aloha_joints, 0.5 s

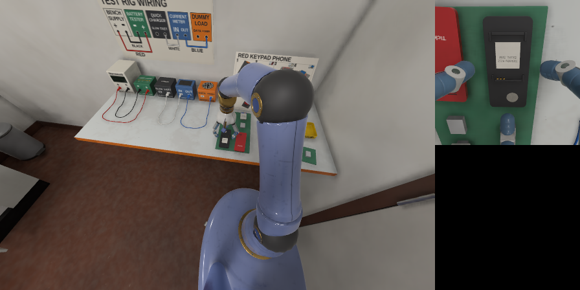R joints -20 24 -3 102 0 55 -36, 488 136 47, -2 -2 -100, 60 80 -2, 77, tips 0 -47 147, 40 23 147, -40 23 147. Torso joints 405. Base. Camera 12 155 618, 57 3 -82, 5 -100 0
[-0.351, 0.421, -0.046, 1.776, 0.006, 0.966, -0.627, 0.54, 0.000, -0.047, 0.147, 0.040, 0.023, 0.147, -0.040, 0.023, 0.147, 0.405, 0.000, 0.000, 0.000]

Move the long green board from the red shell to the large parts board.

[-0.352, 0.396, -0.045, 1.794, 0.004, 0.973, -0.625, 0.52, 0.000, -0.044, 0.147, 0.038, 0.022, 0.147, -0.038, 0.022, 0.147, 0.405, 0.000, 0.000, 0.000]
